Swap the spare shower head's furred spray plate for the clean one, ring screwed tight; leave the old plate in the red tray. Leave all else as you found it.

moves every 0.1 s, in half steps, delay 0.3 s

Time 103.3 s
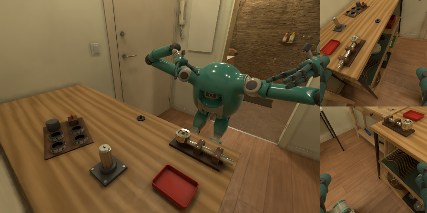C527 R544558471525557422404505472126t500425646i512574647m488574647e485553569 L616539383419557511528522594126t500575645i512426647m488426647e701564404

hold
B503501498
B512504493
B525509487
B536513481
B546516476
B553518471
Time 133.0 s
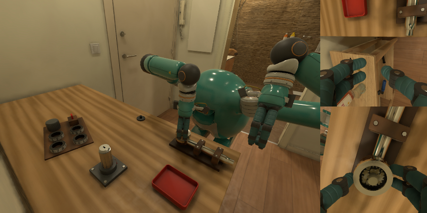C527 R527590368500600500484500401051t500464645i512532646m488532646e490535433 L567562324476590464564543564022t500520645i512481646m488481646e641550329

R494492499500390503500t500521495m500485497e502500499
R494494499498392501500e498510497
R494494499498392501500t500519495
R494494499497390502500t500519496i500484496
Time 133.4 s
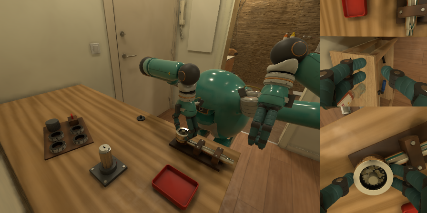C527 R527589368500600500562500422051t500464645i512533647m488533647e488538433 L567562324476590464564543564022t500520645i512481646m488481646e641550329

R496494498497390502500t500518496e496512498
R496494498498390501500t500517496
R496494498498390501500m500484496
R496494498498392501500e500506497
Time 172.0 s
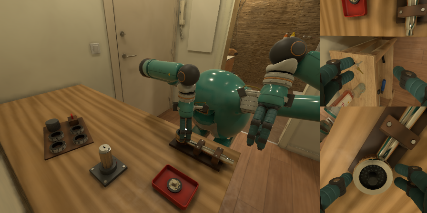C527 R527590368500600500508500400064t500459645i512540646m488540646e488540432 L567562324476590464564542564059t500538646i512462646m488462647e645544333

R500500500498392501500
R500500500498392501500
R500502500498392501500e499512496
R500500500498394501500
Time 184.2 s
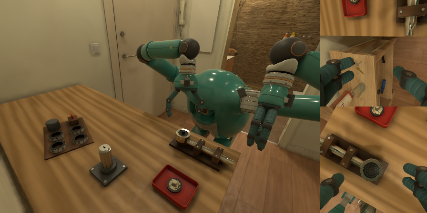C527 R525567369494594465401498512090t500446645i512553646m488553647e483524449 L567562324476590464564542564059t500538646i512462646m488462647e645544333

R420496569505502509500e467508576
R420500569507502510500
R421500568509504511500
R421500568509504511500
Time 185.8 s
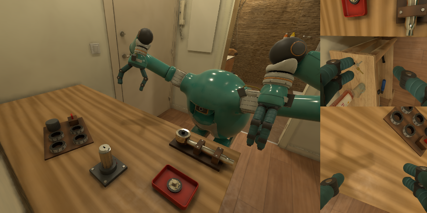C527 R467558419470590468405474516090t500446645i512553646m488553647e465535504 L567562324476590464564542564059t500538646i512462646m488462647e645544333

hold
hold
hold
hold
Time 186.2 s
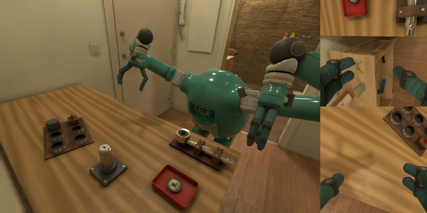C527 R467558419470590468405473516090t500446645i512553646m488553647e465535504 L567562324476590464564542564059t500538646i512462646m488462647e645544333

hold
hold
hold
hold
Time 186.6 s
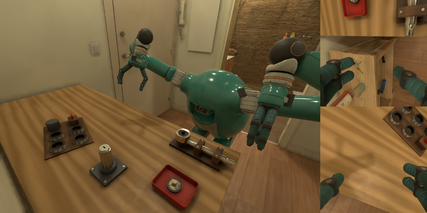C527 R467558419470590468405473516090t500446645i512553646m488553647e465535504 L567562324476590464564542564059t500538646i512462646m488462647e645544333

done
